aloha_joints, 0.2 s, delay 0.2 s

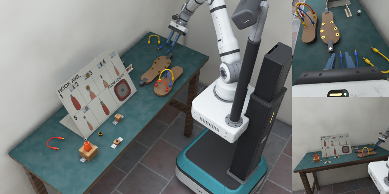R joints 26 39 101 41 69 38, 551 -88 65, -1 69 -72, 100 1 0, 30. Torso joints 430. Base. Camera -571 1290 1486, 48 -49 -73, -73 -69 -2
[0.456, 0.687, 1.755, 0.718, 1.212, 0.660, 0.27, 0.430, 0.000, 0.000, 0.000]

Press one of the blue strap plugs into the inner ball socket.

[0.430, 0.760, 1.765, 0.745, 1.148, 0.606, 0.27, 0.430, 0.000, 0.000, 0.000]
